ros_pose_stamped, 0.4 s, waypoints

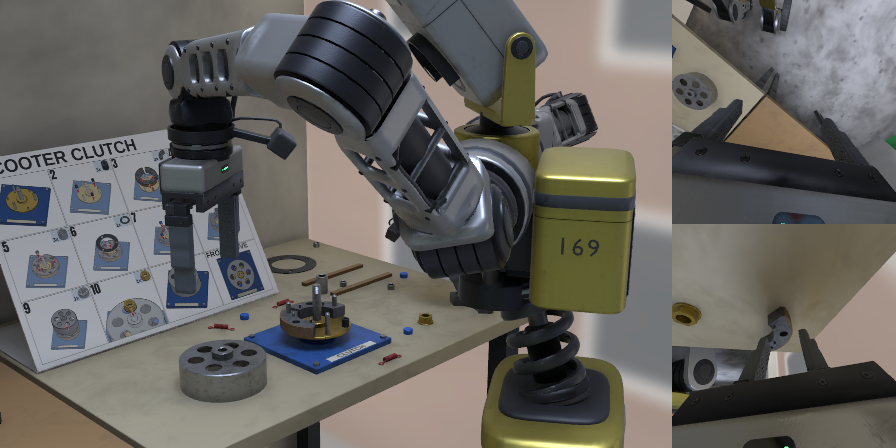R 137 -467 42, -47 1 -88, -1 -100 0, 41. L 319 248 297, 0 0 -100, 0 100 0, 110. Base. Camera -76 1138 618, 26 -92 -28, -96 -27 -1
right_pose: {position: {x: 0.1373, y: -0.4671, z: 0.0421}, orientation: {x: -0.970, y: 0.002, z: 0.243, w: 0.003}}
right_gripper: {position: 0.0410}
left_pose: {position: {x: 0.3186, y: 0.2477, z: 0.2965}, orientation: {x: 0.000, y: -1.000, z: 0.000, w: 0.000}}
left_gripper: {position: 0.1100}
base: {forward: 0.0000, left: 0.0000, turn_left: 0.000}

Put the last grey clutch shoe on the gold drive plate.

right_pose: {position: {x: 0.1381, y: -0.4668, z: 0.0199}, orientation: {x: -0.970, y: 0.002, z: 0.243, w: 0.002}}
left_pose: {position: {x: 0.3189, y: 0.2471, z: 0.2968}, orientation: {x: 0.000, y: -1.000, z: 0.000, w: 0.000}}
base: {forward: 0.0001, left: -0.0001, turn_left: 0.000}
